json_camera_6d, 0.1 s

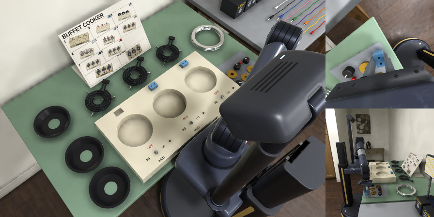R 540 -194 1358, 0 50 87, 43 78 -45, 26. Base. Camera 1118, 0 -50 -87
{"arm": {"position": [0.540, -0.194, 1.358], "rotation": [0.902, -0.372, 0.219, 0.431, 0.782, -0.450], "gripper": 0.026}, "base": [0.000, 0.000, 0.000]}

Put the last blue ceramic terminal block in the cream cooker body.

{"arm": {"position": [0.536, -0.204, 1.337], "rotation": [0.902, -0.372, 0.218, 0.431, 0.782, -0.450], "gripper": 0.016}, "base": [0.000, 0.000, 0.000]}
